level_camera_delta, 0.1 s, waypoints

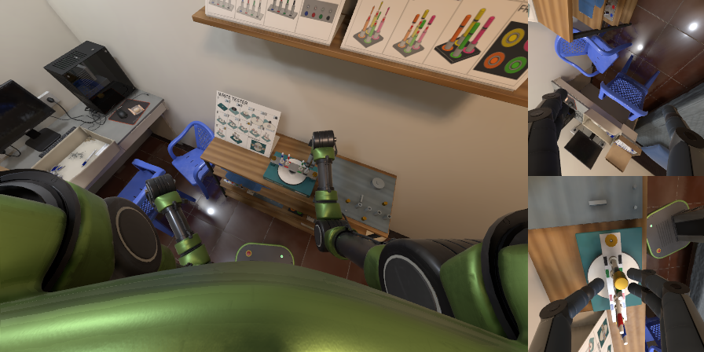R 242 772 465, -6 100 -8, -43 -9 -90, 31, tips 0 -25 146, 12 23 147, -12 24 147. L -435 766 269, -35 82 45, -13 44 -89, 126, tips 0 75 145, 12 -74 147, -12 -74 147. Base. Camera 989, 0 90 44, 100 0 0

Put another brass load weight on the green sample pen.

R503481498500499500499t500501500i500500500m500499500 L500500500500501500500i500500500m500500500 B499500500
